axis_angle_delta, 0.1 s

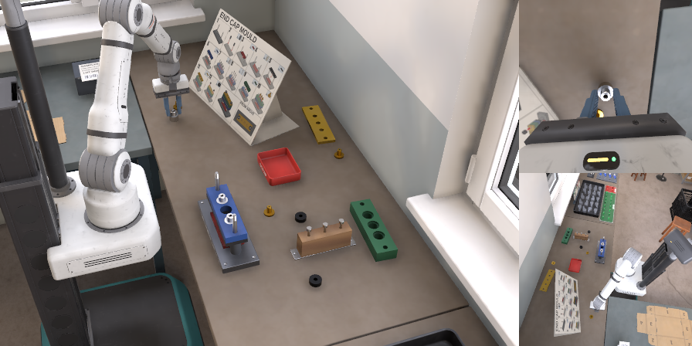R 312 417 775, -1 -1 -100, -100 -1 1, 27. Base. Camera 69 -1370 2015, 22 73 -65, 96 -29 0

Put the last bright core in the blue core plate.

position: 0.0 0.0 0.0; rotation: 0.96 -0.26 -0.07 0.2; gripper: 0.1
base: 0.0 0.0 0.0
